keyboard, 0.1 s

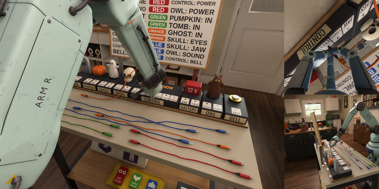R 44 414 656, 6 67 74, -9 -74 67, 1, tips 0 -6 142, 10 3 144, -10 1 144. Base. Camera 491, 0 56 83, 100 0 0

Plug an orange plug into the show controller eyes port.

> f1 x1
